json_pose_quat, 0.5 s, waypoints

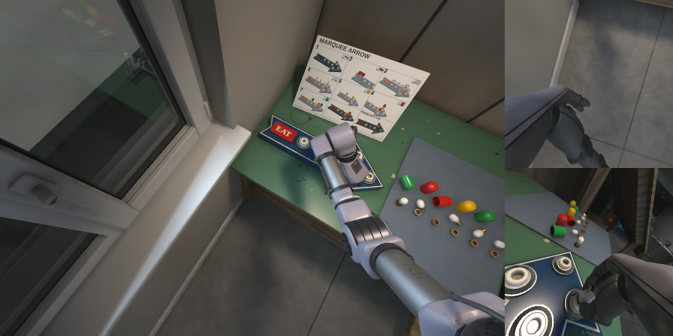R 401 -437 891, 1 0 -100, -86 -52 -1, 17, tips 14 30 124, 22 63 125, 5 62 125, -12 43 56, -28 40 51. L -167 257 660, -79 -9 -61, -61 -3 79, 96, tips 15 12 123, 26 -105 124, 5 -106 125, -16 -106 122, -40 -102 103. Base. Camera 214 -15 1733, 35 -10 -93, -27 -96 0
{"right": {"position": [0.401, -0.437, 0.891], "rotation": [0.002, -0.870, 0.492, -0.004], "gripper": 0.017, "thumb": [0.014, 0.030, 0.124], "index": [0.022, 0.063, 0.125], "middle": [0.005, 0.062, 0.125], "ring": [-0.012, 0.043, 0.056], "little": [-0.028, 0.040, 0.051]}, "left": {"position": [-0.167, 0.257, 0.660], "rotation": [0.337, 0.659, -0.608, -0.288], "gripper": 0.096, "thumb": [0.015, 0.012, 0.123], "index": [0.026, -0.105, 0.124], "middle": [0.005, -0.106, 0.125], "ring": [-0.016, -0.106, 0.122], "little": [-0.040, -0.102, 0.103]}, "base": [0.000, 0.000, 0.000]}

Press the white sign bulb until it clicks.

{"right": {"position": [0.401, -0.438, 0.892], "rotation": [-0.001, -0.720, 0.694, 0.001], "gripper": 0.021, "thumb": [0.014, 0.028, 0.124], "index": [0.022, 0.066, 0.125], "middle": [0.005, 0.064, 0.124], "little": [-0.028, 0.040, 0.050]}, "left": {"position": [-0.168, 0.256, 0.660], "rotation": [0.337, 0.658, -0.609, -0.289]}}
